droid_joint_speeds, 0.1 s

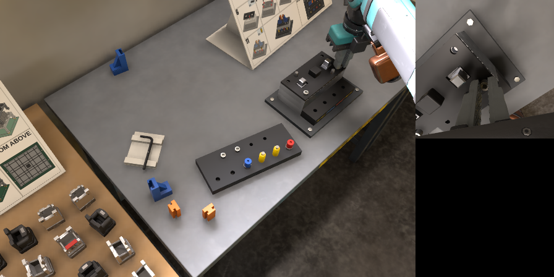R joints 50 17 81 -1 83 170, 555 -585 96, -1 -1 -100, -63 -78 1, 11. Camera 428 200 823, 32 -44 -84, -81 -59 0

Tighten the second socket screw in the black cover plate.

[0.00, 0.00, 0.00, 0.00, 0.00, -0.94, 0.76]
